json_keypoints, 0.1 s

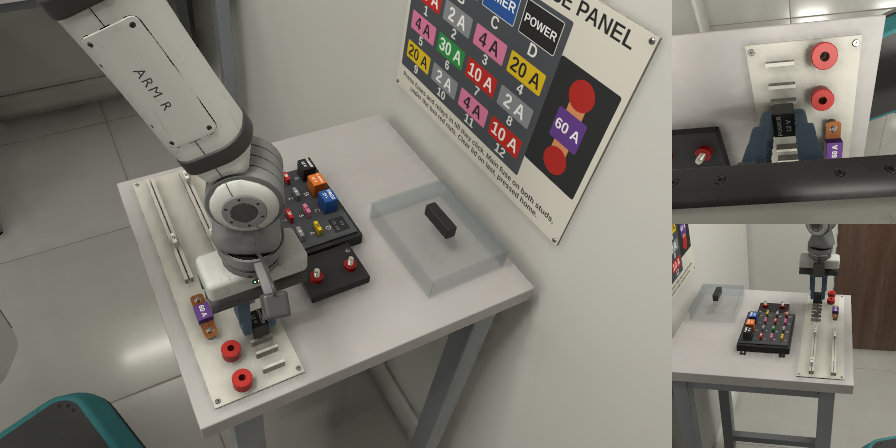R 385 -275 37, 0 0 -100, -95 33 0, 20. Camera 153 -598 626, 51 46 -73, 70 -71 5
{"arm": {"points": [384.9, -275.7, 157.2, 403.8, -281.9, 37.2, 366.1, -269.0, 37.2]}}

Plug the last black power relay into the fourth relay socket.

{"arm": {"points": [391.4, -273.5, 184.0, 405.4, -278.2, 64.0, 378.2, -268.8, 63.9]}}
